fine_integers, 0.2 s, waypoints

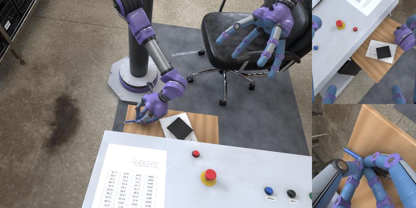R 589 -305 22, -6 -60 -80, 76 49 -43, 0, tips 0 -8 179, 16 -2 178, -2 12 180, -13 1 180. L 727 22 467, 28 -69 -67, -74 -60 30, 195, tips 0 110 179, 110 0 179, 0 -110 179, -110 0 179. Camera 976 -526 999, -38 30 -87, 49 87 8
58940,-30495,2192,11989,25213,-8814,14,0,-822,17920,1649,-205,17832,-160,1151,17959,-1284,56,17971,72717,2179,46669,22582,-9050,7590,19540,0,10978,17881,10987,6,17877,6,-10986,17877,-10987,0,17877

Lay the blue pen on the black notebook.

58941,-30492,2792,11990,25204,-8894,0,0,-222,17620,949,-5,17532,40,151,17459,-285,-44,17471,72721,2179,46668,22583,-9049,7590,19540,0,10979,17881,10987,6,17877,6,-10987,17877,-10987,0,17877
